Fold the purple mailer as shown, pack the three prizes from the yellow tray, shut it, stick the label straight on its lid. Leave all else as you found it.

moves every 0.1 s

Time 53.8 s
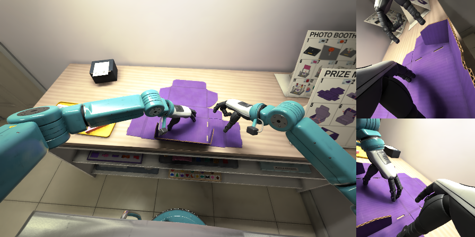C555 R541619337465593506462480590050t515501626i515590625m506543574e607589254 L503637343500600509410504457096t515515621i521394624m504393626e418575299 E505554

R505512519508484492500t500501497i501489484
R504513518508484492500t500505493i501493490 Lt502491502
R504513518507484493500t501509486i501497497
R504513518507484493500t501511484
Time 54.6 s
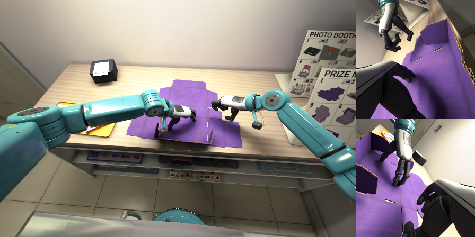C555 R545628351481597514421477557026t516517611i517572607m506543574e601585268 L503637343500600509410504457096t515515621i521394624m504393626e418575299 E505554

R505513518507485492500t500507496i501495498m500500499
R504513517507485493500t500499497i500501500m500500501
R504512516507485493500t500501499
R503508511505490495500m500500501
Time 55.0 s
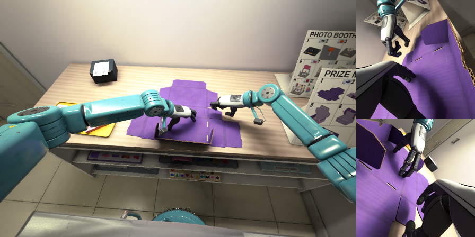C555 R548634359488597522407481532025t516518607i517573607m506543574e595583276 L503637343500600509410504457096t515516621i521394624m504393625e418575299 E505554

Lt503491502
hold
hold
hold
hold
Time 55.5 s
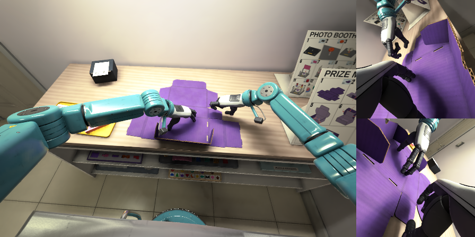C555 R548634360489597524406483529024t516519607i517574607m506543575e594583277 L503637343500600509409503458096t515516621i521394624m504393625e418575299 E505554

R501503501
hold
hold
hold
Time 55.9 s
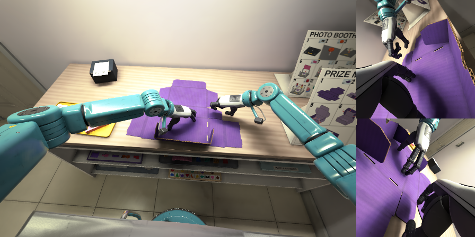C555 R548635359489597523406483529024t516519607i517574607m506543575e594583277 L503637343500600509409503458096t515516621i521394624m504393625e418575299 E505554

R499508502
R497515502 Lm500506501
R496516502
R497512502499501500500
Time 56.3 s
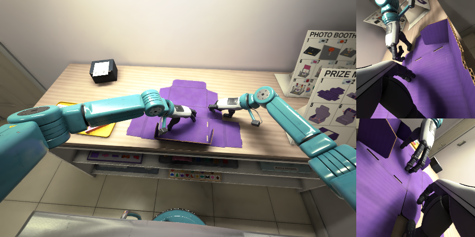C555 R547639359489597523406483529024t516519607i517574607m506543575e592584277 L503637343500600509409503458096t515516621i521394624m504393625e418575299 E505554

R499507502
Lm500506502
R498503501
R495503502
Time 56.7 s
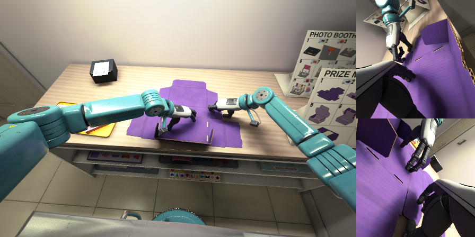C555 R546640360490597523406483530024t516520606i517574607m506543575e591584277 L503637343500600509409503458096t515516621i521394624m504393625e418575299 E505554

R494503502t501500500
R494503502
R494502502500499501500
R494500502 Lt503491502
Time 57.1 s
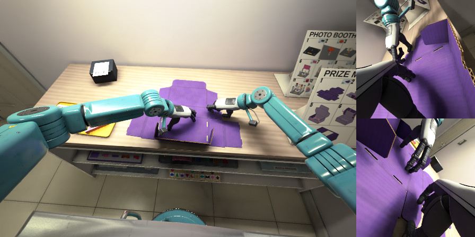C555 R545640360490597523406483530026t516518607i517574607m506543575e590584278 L503637344500600509409503458096t515516621i521394624m504393625e418575299 E505554

R494498502t501501499
R494495501 Lm500506502
R494491502
R493489502t503503498
